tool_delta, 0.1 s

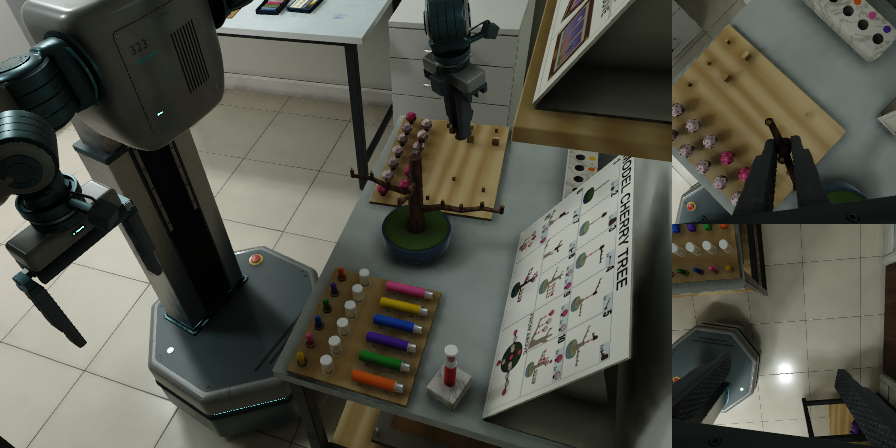R -372 580 464, 0 100 0, -56 0 -83, 128. L 183 704 950, 15 98 9, 53 0 -85, 18. Camera 868, -8 71 70, 99 11 0

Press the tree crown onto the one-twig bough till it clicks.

R500500500500500500500 L487522446494500536482
